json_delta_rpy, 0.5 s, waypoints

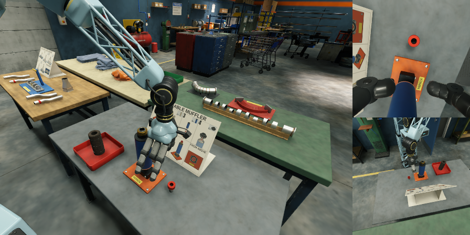R 566 -230 213, 0 1 -100, -100 10 0, 44, tips 0 -35 158, 30 121 161, 0 33 160, -30 125 157. Base. Camera 136 -439 702, 79 30 -54, 38 -92 4

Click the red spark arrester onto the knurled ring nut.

{"arm": {"position": {"x": -10.6, "y": -44.5, "z": -139.9}, "rotation": {"roll": -0.6, "pitch": -0.2, "yaw": -1.0}, "thumb": {"thumb_x": 0.0, "thumb_y": 0.1, "thumb_z": 0.1}, "index": {"index_x": 0.0, "index_y": 4.8, "index_z": -3.9}, "middle": {"middle_x": 0.0, "middle_y": 0.3, "middle_z": -0.1}, "ring": {"ring_x": 0.0, "ring_y": -0.7, "ring_z": 0.3}}, "base": {"forward": -0.2, "left": -0.1, "turn_left": 0.0}}
